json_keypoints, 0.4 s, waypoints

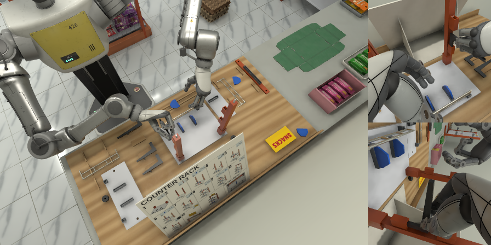R 674 144 963, 86 3 -51, -2 100 1, 0, tips 17 43 134, 18 58 135, 7 49 68, -11 47 60. L 574 299 976, -22 -39 -89, -97 19 16, 57, tips 13 -14 134, 26 -87 135, 7 -88 136, -11 -44 71. Base. Camera 920 67 1701, -33 19 -92, 54 84 -2
{"right": {"points": [571.2, 140.4, 1023.7, 674.7, 133.7, 962.6, 674.3, 153.7, 962.9], "thumb": [17.3, 42.8, 134.2], "index": [17.6, 58.2, 135.4], "middle": [6.7, 48.9, 68.1], "ring": [-10.7, 47.0, 60.1]}, "left": {"points": [601.2, 345.5, 1083.0, 536.8, 305.8, 982.1, 611.8, 291.3, 969.6], "thumb": [12.6, -13.9, 133.9], "index": [25.6, -87.5, 135.5], "middle": [7.4, -87.7, 135.7], "ring": [-10.6, -43.8, 71.1]}, "base": [0.0, 0.0, 0.000]}

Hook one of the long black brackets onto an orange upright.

{"right": {"points": [570.6, 140.4, 1014.2, 674.1, 133.7, 953.1, 673.7, 153.7, 953.4], "thumb": [19.2, 75.8, 118.2], "index": [24.6, 25.2, 117.4], "middle": [6.6, 48.9, 68.0], "ring": [-10.6, 46.3, 60.3]}, "left": {"points": [601.1, 345.6, 1083.0, 536.4, 305.8, 982.3, 611.8, 291.3, 969.7], "thumb": [12.5, -14.2, 133.8], "index": [25.5, -87.6, 135.5], "middle": [7.4, -88.1, 135.7], "ring": [-10.6, -43.8, 71.2]}}
